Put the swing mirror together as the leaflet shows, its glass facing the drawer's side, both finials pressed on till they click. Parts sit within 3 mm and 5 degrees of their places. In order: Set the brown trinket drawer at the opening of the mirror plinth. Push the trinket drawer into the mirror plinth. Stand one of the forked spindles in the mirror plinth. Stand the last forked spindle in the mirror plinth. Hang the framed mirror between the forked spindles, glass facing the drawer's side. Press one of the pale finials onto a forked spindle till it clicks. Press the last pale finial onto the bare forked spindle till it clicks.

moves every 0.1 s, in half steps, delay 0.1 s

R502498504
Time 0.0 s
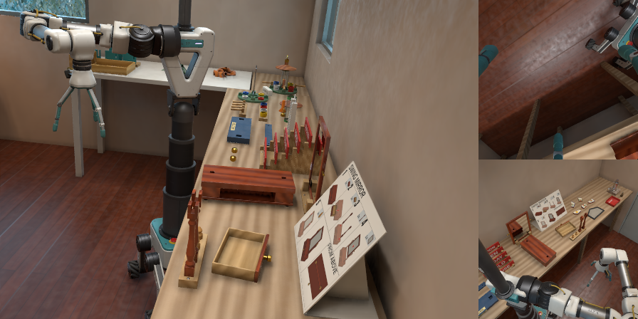C523 R375643620500600500592500540175t500404700i583548700m417548700e315569685

R502500504500486500500t500506500i495497500m505497500
R502502504500464500500t500512500i490494500m510494500
R502504501500442500500t500512500i490494500m510494500
R502506501500430500500t500511500i491495500m509495500
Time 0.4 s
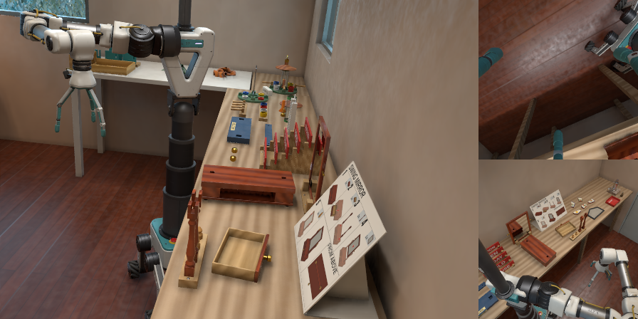C523 R375643620500600500585500553157t500415700i574542700m426542700e315569685

R502506501500424500500t500511500i490495500m510495500
R503506503500424500500t500511500i490495500m510495500
R502506504500422500500t500511500i491495500m509495500
R502508504500422500500t500511500i491494500m509494500
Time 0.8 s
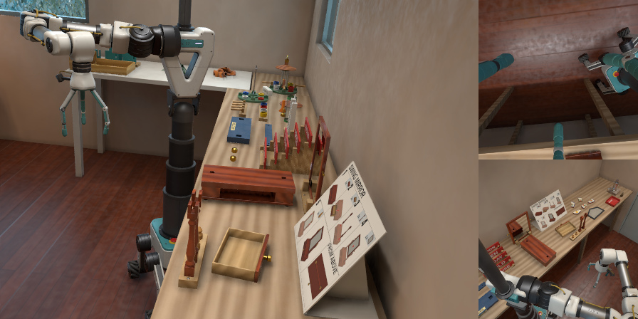C523 R375645620500600500556500583130t500429700i562536700m438536700e315569684

R502508504498422499500t500511500i491494500m509494500
R502508504498422499500t500511500i490494500m510494500
R503506503498422499500t500511500i490495500m510494500
R503506503500422500500t500511500i490495500m510494500e497506503
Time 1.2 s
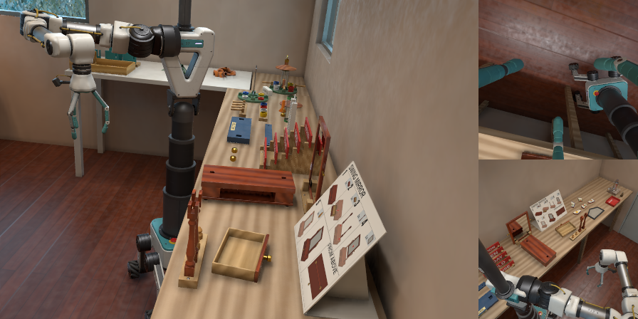C523 R375646620501600500517500599102t500443700i550529700m450529700e315569685

R502506501500422500500t500511500i490494500m510494500
R502506501500422500500t500512500i490494500m510494500
R500508503500422500500t500512500i490494500m510494500
R502508504500422500500t500512500i490494500m511494500
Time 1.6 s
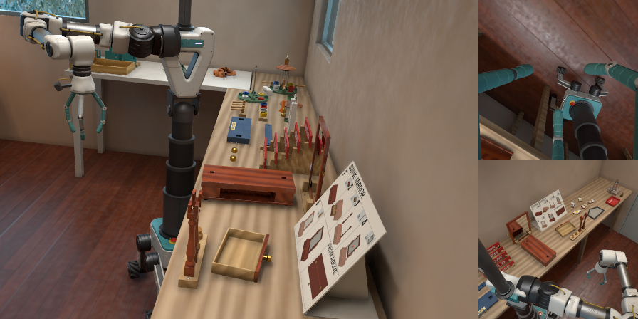C523 R375648620500600500474500597073t500458700i538522700m462522700e315570684

R502508504500422500500t500505500i496497500m505498500
R502508504500422500500t500504500i495497500m505498500
R502506504500422500500t500504499i496498499m504497499
R502506504500422500500t500511498i487493497m513492497
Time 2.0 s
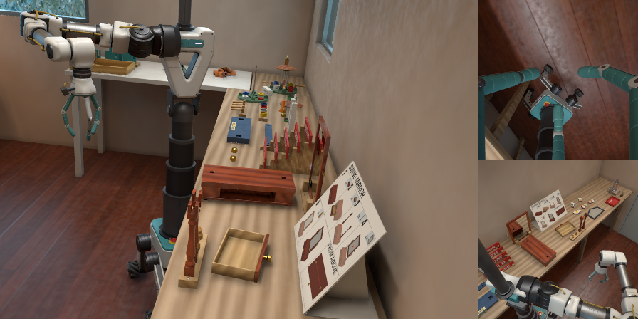C523 R375649620500600501436500577057t500466700i531518700m470518700e315570684

R502506501498422499500t500502499i497498499m503498499
R502508501498422499500t500497501i501501501m498501501
R502508501498422499500m494504502
R500508503500422500500e499508502
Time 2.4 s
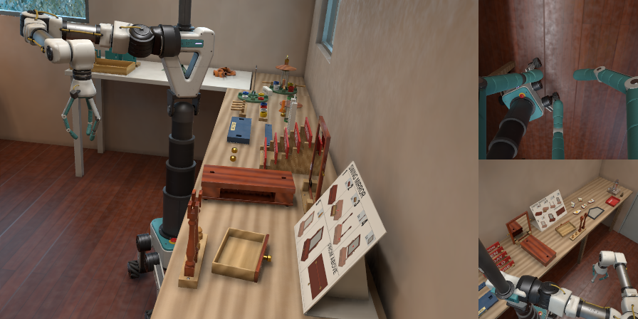C523 R375651620501600500410500544053t500467700i528517699m472516699e315570684

R502506504500422500500t500499500e500508500
R503506503500422500500
R503506503500422500500
R502508504500422500500
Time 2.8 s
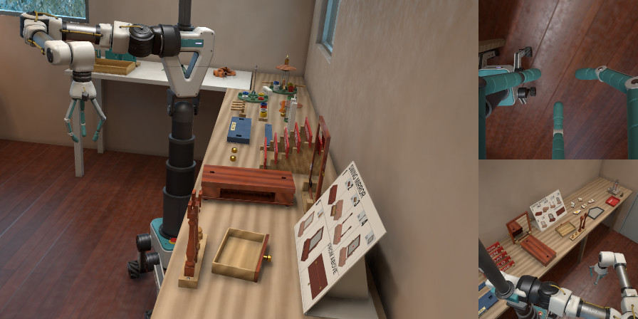C523 R375653620500600501400500503054t500466700i529517700m471517700e315571684

R502508504500422500500
R500508503500422500500
R500506503498422499500
R502506501498422499500
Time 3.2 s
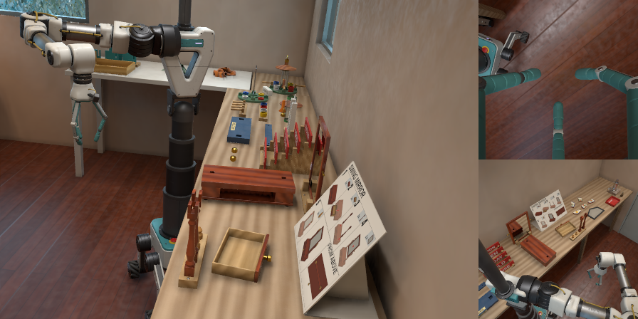C523 R375654620500600501408500461054t500466700i529517700m471517700e315571684

R503506503498422499500
R503506503500422500500
R502508504500422500500
R500508503500422500500
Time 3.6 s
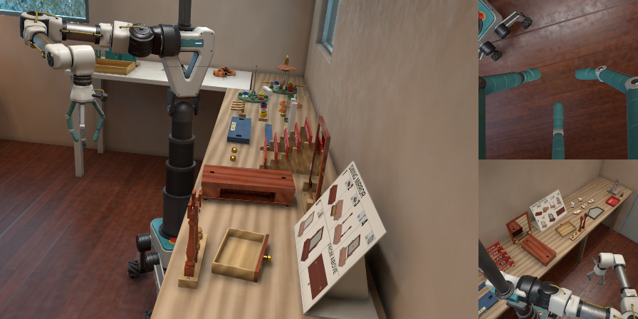C523 R375656620500600500432500426054t500466700i529517700m471517700e315570683

R500508503500424500500
R500506503500428500500
R503504503500442500500
hold
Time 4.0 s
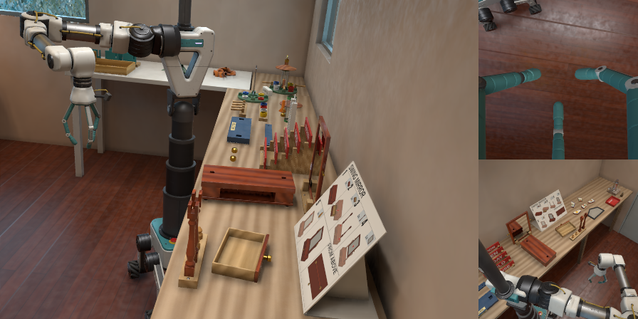C523 R375657620500600501466501406054t500466700i529517700m471517700e315570683

hold
hold
hold
hold
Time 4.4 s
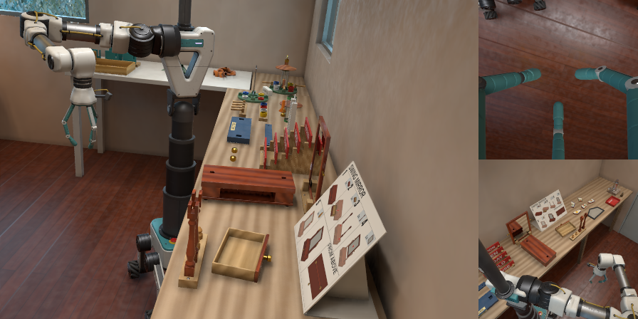C523 R375657620500600501473501404054t500466700i529517700m471517700e315570683

hold
hold
R502496504
R503494505
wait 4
B500499501
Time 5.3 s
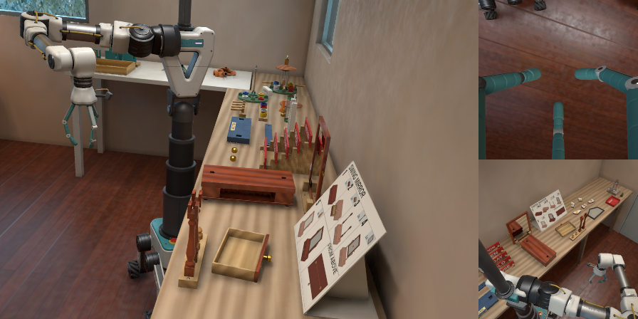C523 R375657620500600501473501404054t500466700i529517700m471517700e315570683

B500496506
B499492513
B498487520
B498482526
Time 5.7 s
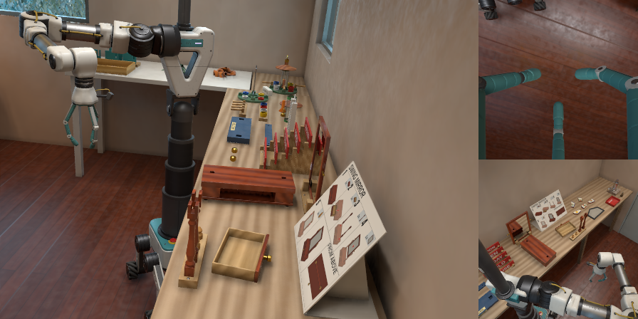C523 R377657617500600501476501403054t500466700i529517700m471517700e314570678

B498478533
B498474539
B498470545
B498467551
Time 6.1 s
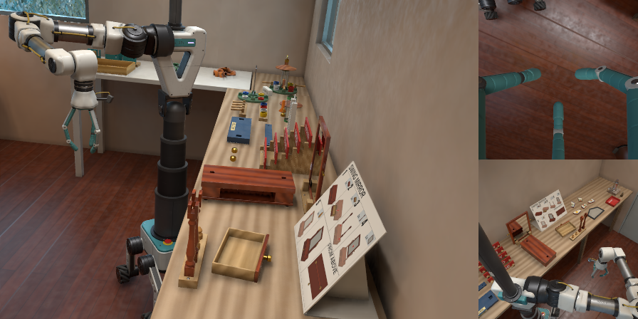C523 R381657605500600501487501401054t500466700i529517700m471517700e311570659

B498464557
B498460562
B498457566
B498454570
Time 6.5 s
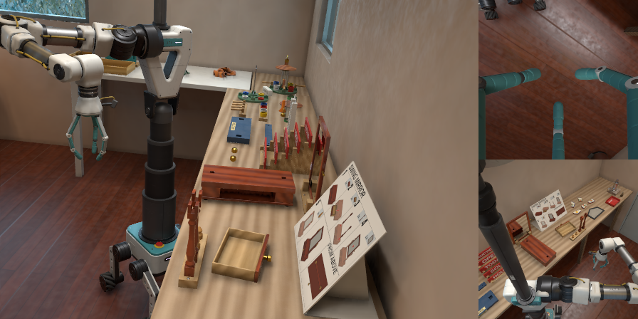C523 R391657589500600501505501400054t500466700i529517700m471517700e313570629

B498452574
B498450577
B498448580
B498446582
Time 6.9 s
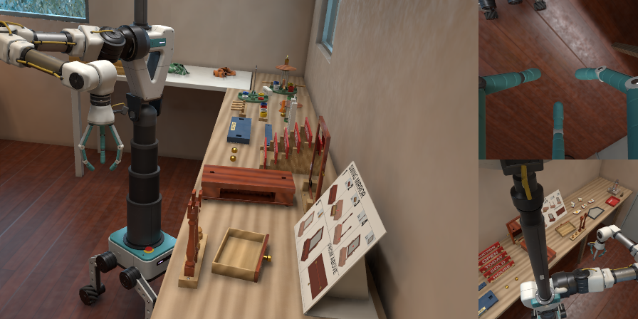C523 R407657570500600501528501404054t500466700i529517700m471517700e322570592

B498445584
B498445585
B498445586
B498445586
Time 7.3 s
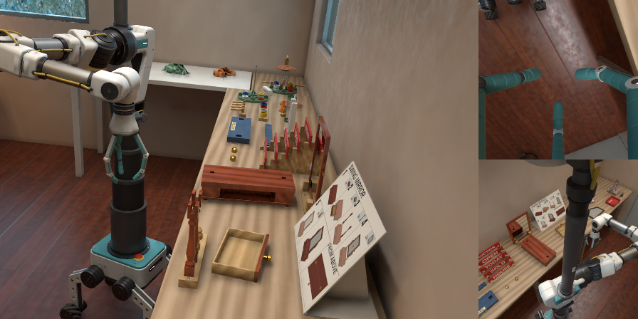C523 R429657555499600501551501414054t500466700i529517700m471517700e342570554

B498445585
B498445584
B498446582
B498447580
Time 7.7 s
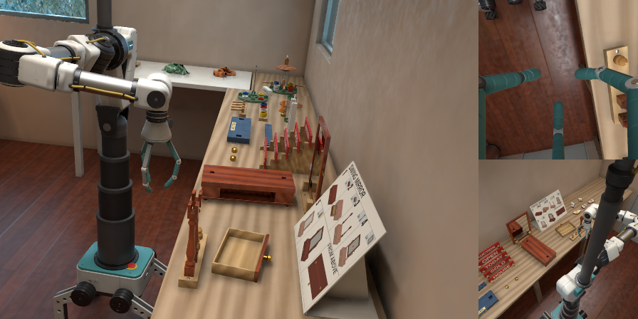C523 R454657546499600500571501430054t500466700i529517700m471517700e370570523

B498449578
B498452575
B498454571
B498457566
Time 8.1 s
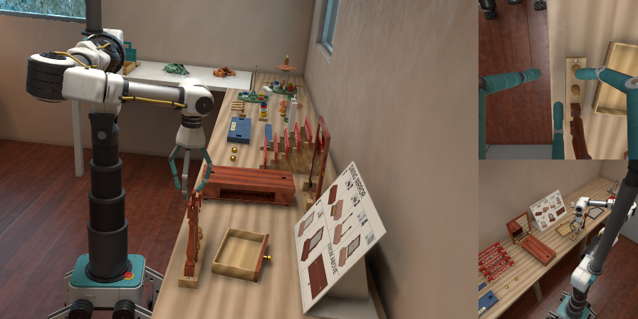C523 R478657543499600500585501448054t500466700i529517700m471517700e401570503

B498460562
B498463557
B498466552
B498470546
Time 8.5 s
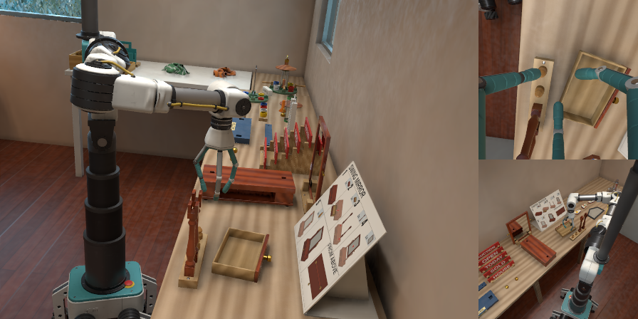C523 R497657545499600500593501463054t500466700i529517700m471517700e428570492

B498474540
B498478534
B498483527
B499487521
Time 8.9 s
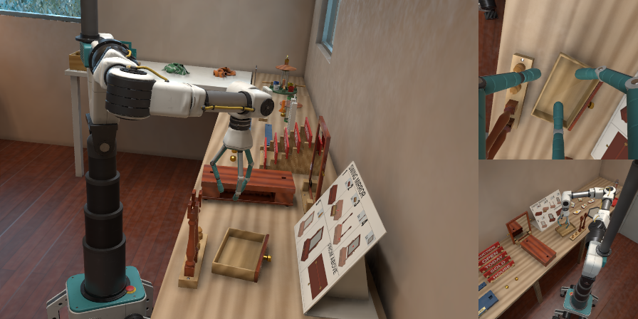C523 R508657548499600500596501473054t500466700i529517700m471517700e445570487

B499491514
B499495507
hold
hold
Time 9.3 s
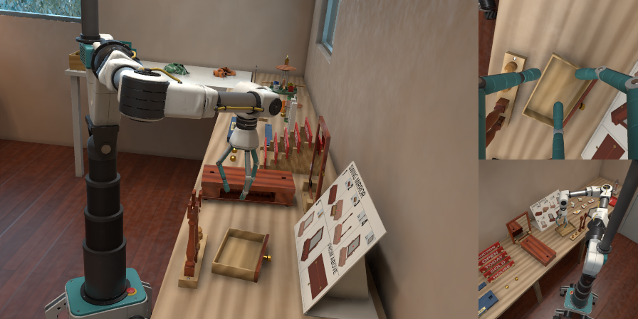C523 R510657549499600500597501476054t500466700i529517700m471517700e449570486

hold
hold
hold
R500500497
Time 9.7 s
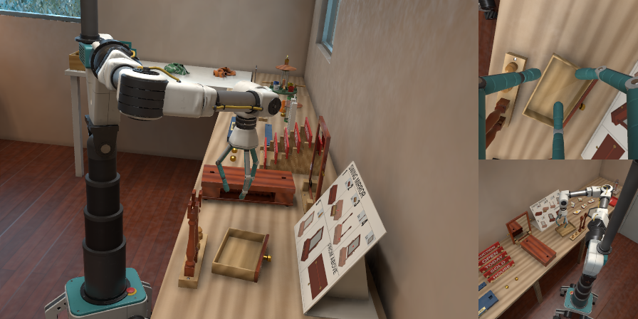C523 R510657549499600500597501476054t500466700i529517700m471517700e449570486

R507508488
R519518474
R533534454500498500500
R547546438
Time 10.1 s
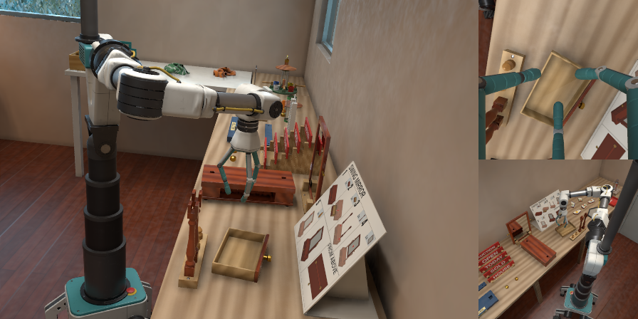C523 R513660545499600500597501476054t500466700i529517700m471517700e449570486

R557556425
R562560419500496497500
R564564418
R561564418
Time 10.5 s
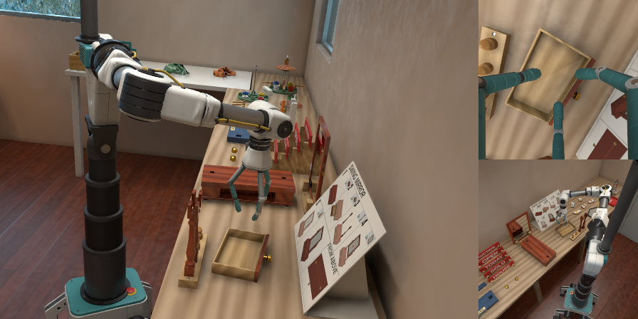C523 R523669533499600500597501477054t500466700i529517700m471517700e451571487

R552560429
R542556441498498499500
R528550463
R515548479
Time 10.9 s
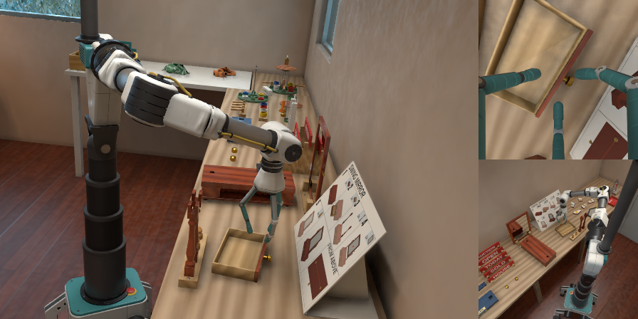C523 R531679523499600500598501478054t500466700i529517700m471517700e454574488

R505546491
R500540497
R497528500
hold
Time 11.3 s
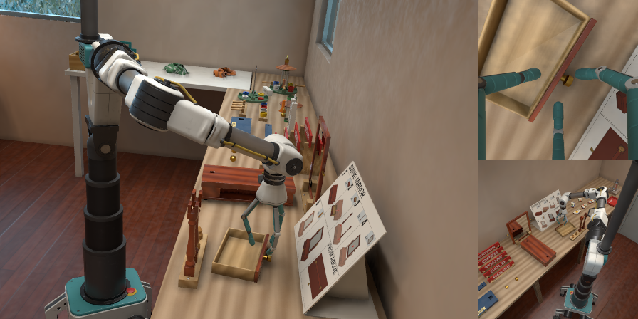C523 R532686521500600500598500479054t500466700i529517700m471517700e456576489

hold
hold
hold
R497506503t500503500i497498500m503498500
R497518503t500505500i496497500m505497500
